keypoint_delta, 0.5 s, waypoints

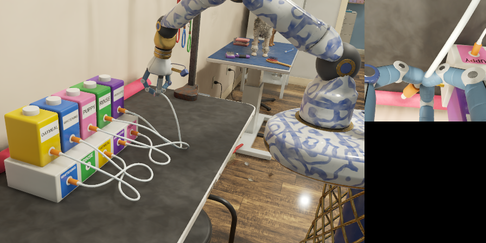R -70 427 1196, -13 99 10, -74 -3 -67, 0, tips 0 -10 131, 2 2 131, -7 6 130. Base. Camera 582, 3 40 92, 100 -7 0

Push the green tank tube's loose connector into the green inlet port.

R496486378499500514485499481t500519485i477486474m520486479 B500500500
